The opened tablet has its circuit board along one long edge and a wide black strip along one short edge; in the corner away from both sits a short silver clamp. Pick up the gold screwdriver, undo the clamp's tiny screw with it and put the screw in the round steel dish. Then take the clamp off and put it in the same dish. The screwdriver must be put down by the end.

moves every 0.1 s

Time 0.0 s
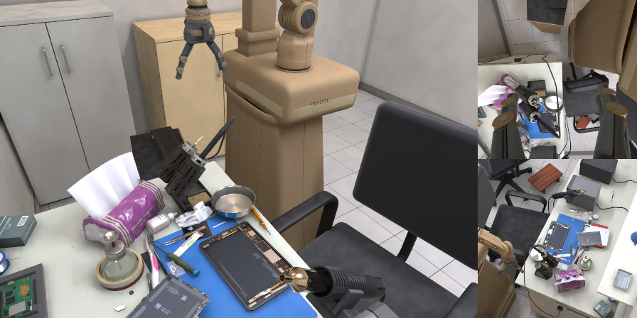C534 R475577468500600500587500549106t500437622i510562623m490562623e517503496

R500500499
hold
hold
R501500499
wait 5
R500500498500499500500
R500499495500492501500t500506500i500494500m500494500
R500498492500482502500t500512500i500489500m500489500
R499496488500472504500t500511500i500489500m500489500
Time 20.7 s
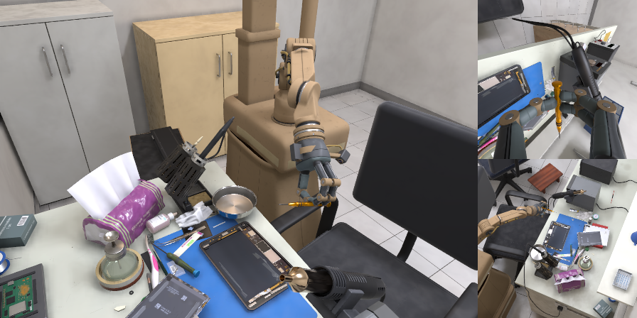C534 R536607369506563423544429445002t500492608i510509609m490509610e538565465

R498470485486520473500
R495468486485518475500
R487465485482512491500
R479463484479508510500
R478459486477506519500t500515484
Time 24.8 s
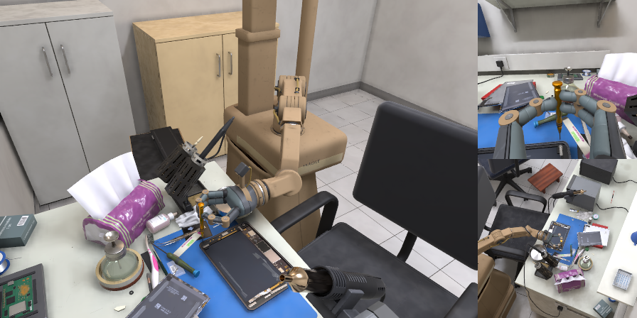C534 R480622379414498448448499586002t500492607i510509610m490509610e534600456

R501502501500503499500
R502504502500505499500
R501505500500506499500
R500505500500505499500
R501504500500503500500
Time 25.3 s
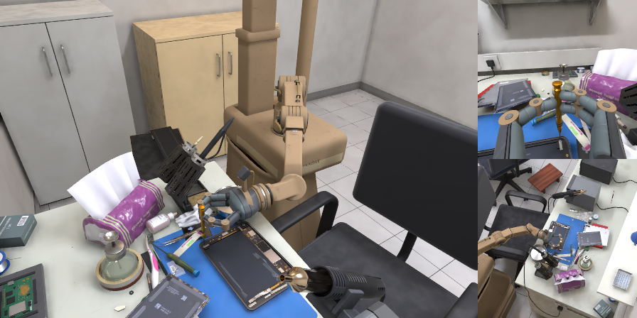C534 R480624380411500455455500589002t500492607i510509610m490509610e536607455

hold
R500501500
hold
hold
R500501500
R500502500
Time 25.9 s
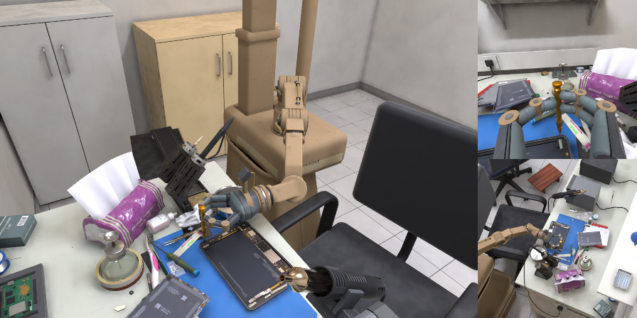C534 R480625380410499456456500590002t500492607i510509610m490509610e536609455

hold
hold
Rt500516482
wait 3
R500501500
hold
hold
R500499500
R500498500
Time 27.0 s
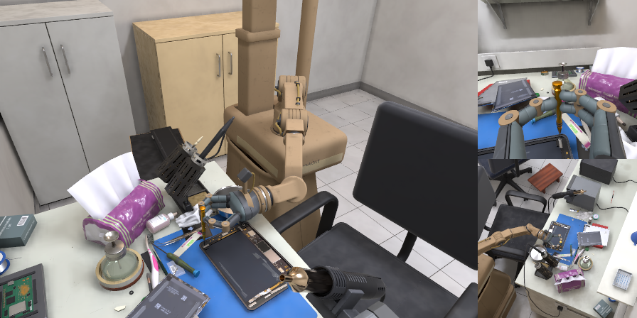C534 R480625380410499456456500590002t500493607i510509610m490509610e536609455

R501498499
hold
R500499500
hold
hold
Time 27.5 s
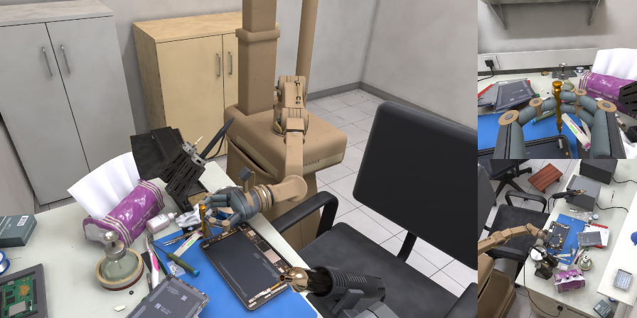C534 R480625380410499456456500590002t500493607i510509610m490509610e536608455

R500501500
R500502500
R500503500
R500503500500499500500t500516481i500490496
R500501500500495500500
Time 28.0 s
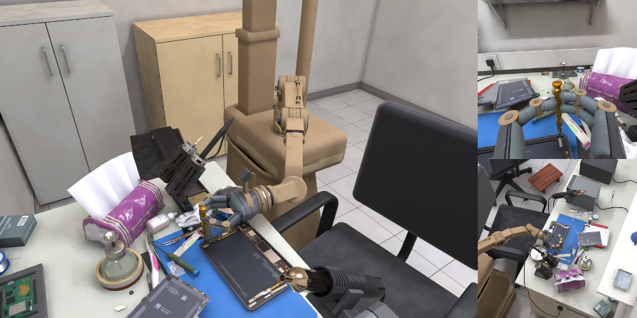C534 R480626380411499455455500589002t500493607i510509610m490509610e536608455

R499501500500491500500
R499501500500486500500
R500500500500482500500
R499500501500481500500
R499501501500482500500
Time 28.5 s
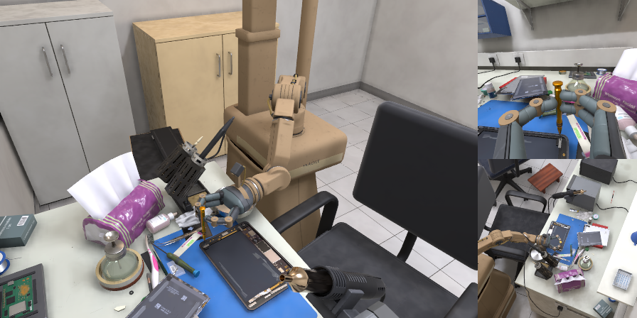C534 R480626380426498433433500574002t500493607i510509610m490509610e531593458

R499501500500482500500
R500500500500481500500
R500500500500481500500
R499500500500481500500
R500501500500484500500
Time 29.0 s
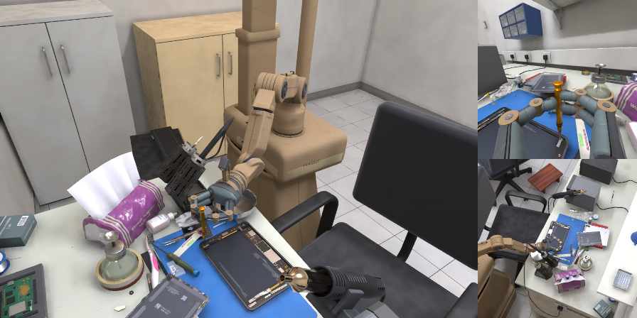C534 R480626380456498410410500544002t500493607i510509610m490509610e521587463

R500501500501488500500
R500501499501493500500
hold
hold
hold
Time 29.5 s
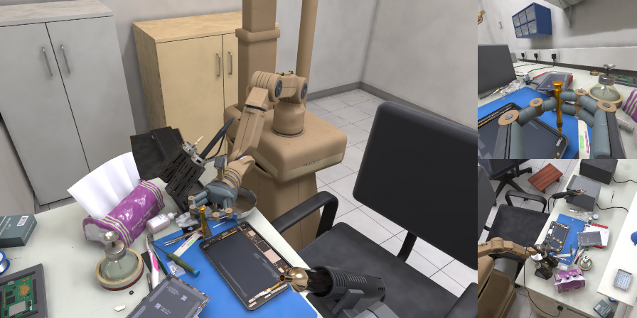C534 R481626380464499407407500536002t500493607i510509610m490509610e518587465

R500498499
R500496499500501500500
R501496499500508500500
R501498499500516501500
R501499498500523501500i500488494m500489495
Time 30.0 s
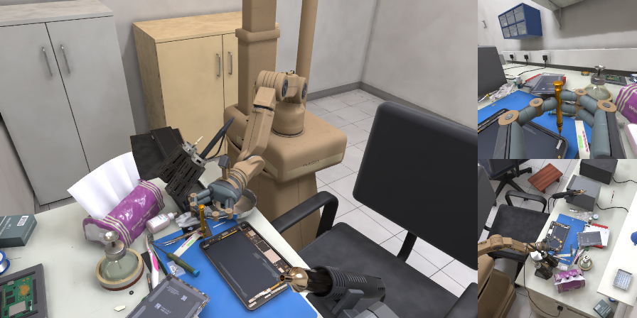C534 R480624380449499414414500551002t500493607i510510610m490509610e521586464

R501499498500528500500
R502500499500531500500
R502501499500531500500
R502501499500525500500
R501502500500519500500
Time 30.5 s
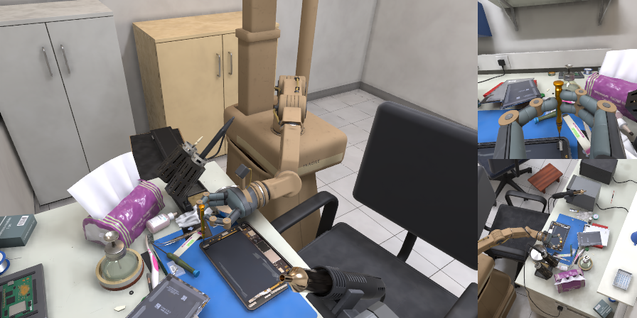C534 R480624380415499447447500585002t500493607i510510610m490509610e534599456

R501502500500512500500
R501502500
hold
R500500500500500500500
hold
hold
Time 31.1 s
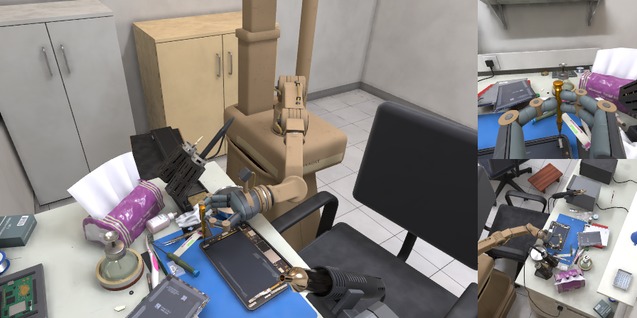C534 R480625380410499456456500590002t500493607i510510610m490510611e536609455

R500500500
R500501500
R500502500
R500502500500499500500
R500501500500495500500
R500501500500491500500
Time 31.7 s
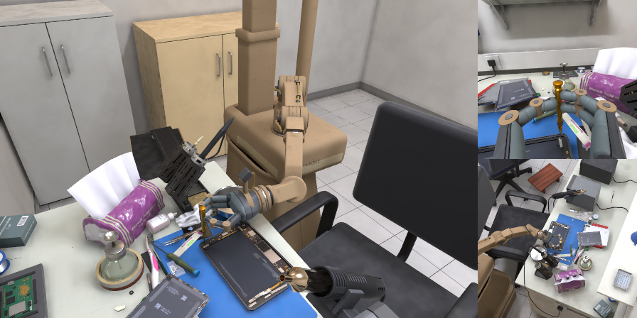C534 R481626380412499453453500588002t500493607i510510610m490510611e536606455

R499501500500486500500
R499501500500483500500
R499501501500481500500
R499501501500481500500
R499501500501481499500
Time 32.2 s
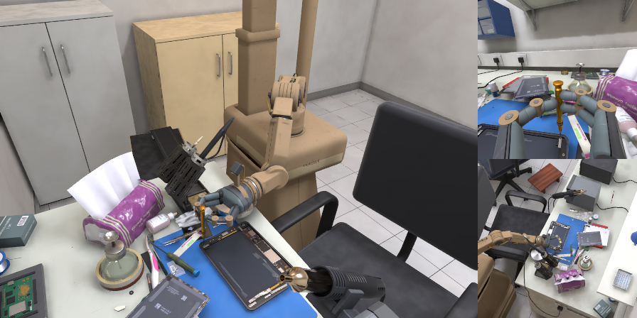C534 R481626380431498428428500569002t500493607i510510610m490510611e529591459

R499501500501481500500
R500501500500481500500
R500501499500482500500
R500501499500484500500
R500501499500488500500
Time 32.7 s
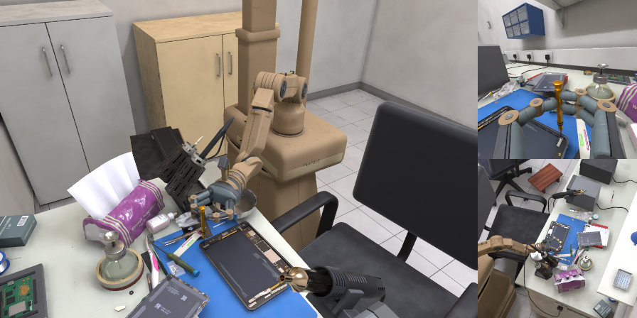C534 R481626380459499409409501541002t500493607i510510610m490510611e520587464

R500499499500493500500
R500498499
R500497499
R500498499
hold
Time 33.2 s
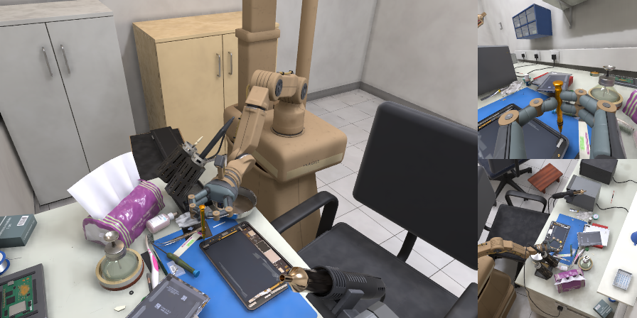C534 R481625380464499407407501536002t500493607i510510610m490510611e518587465

hold
hold
R500499500500508500500
R500498500500516500500
R501498499500523501500
R501499498500529501500t500515483m500487494
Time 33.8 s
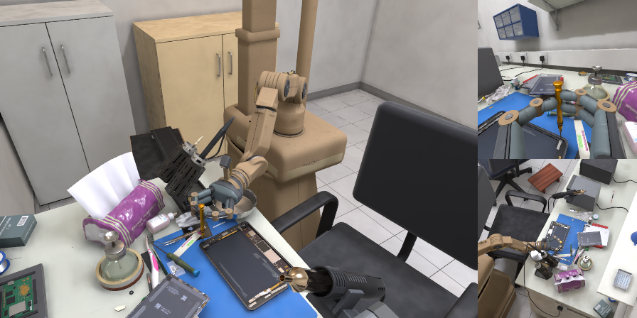C534 R480624380445498416416500555002t500493606i510510610m490510611e524587462

R501500498500531500500
R502501499500530500500
R502501499500525499500
R502502499500520499500
R501502500501512500500
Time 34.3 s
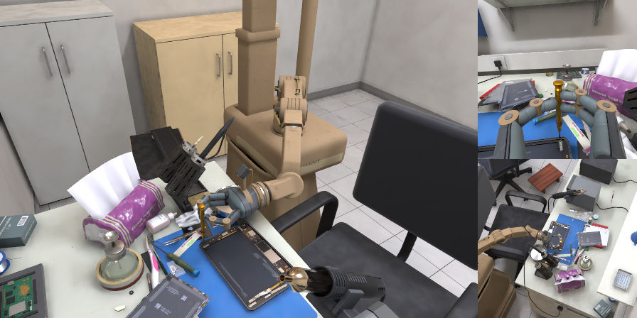C534 R480624380412499453453501588002t500493607i510510610m490509611e536605456

R501502501
hold
R500500500499500500500
hold
hold
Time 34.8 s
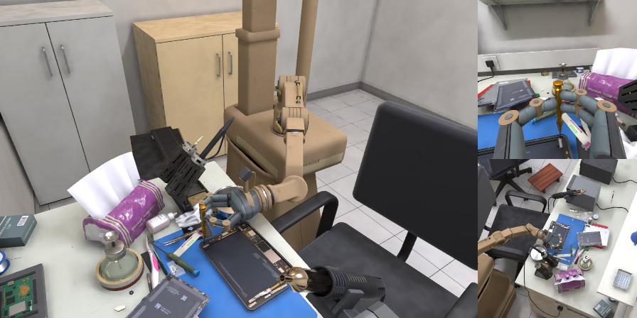C534 R481625380410499456456500590002t500493607i510510610m490510611e536608455

R500500499
R500501499
R500503499
R500503499500499500500
R500501500500495500500
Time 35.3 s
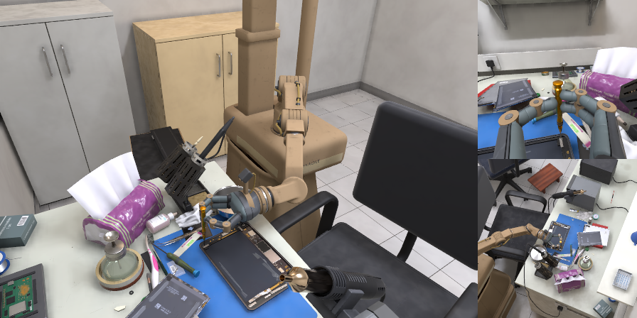C534 R481626380410499456456500590002t500493607i510510610m490510611e536609455

R499501500500491500500
R499501500500486500500
R499501501501482500500
R499501501501481500500
R499501501500482500500
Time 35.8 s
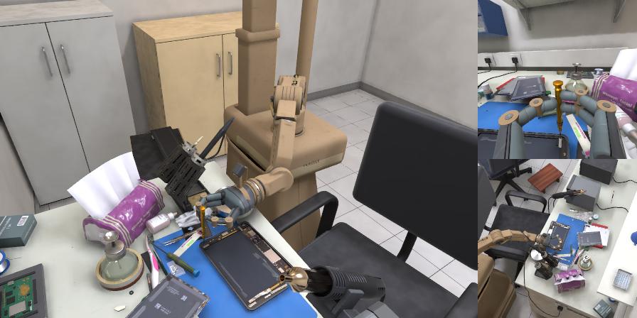C534 R481626380426498433433500574002t500493607i510510610m490510611e531593458

R499501500500482500500
R499501500500481499500
R499501500500481500500
R499501500500481500500
R499501500501484500500
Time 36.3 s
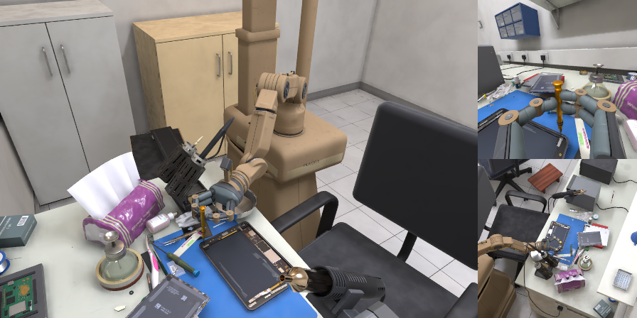C534 R481626380454498411411501546002t500493607i510510610m490510611e521587463

R499501499501488500500
R500499499500493500500
R500498499
R500497499
R500498499
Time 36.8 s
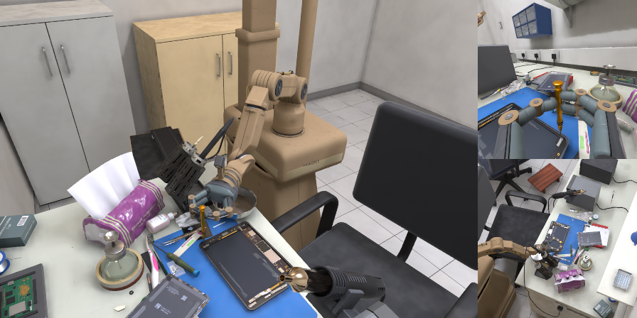C534 R481625380464499407407501536002t500493607i510510610m490510611e518586465

hold
hold
R500499499500508501500
R500498499500516501500
R501498499500523500500
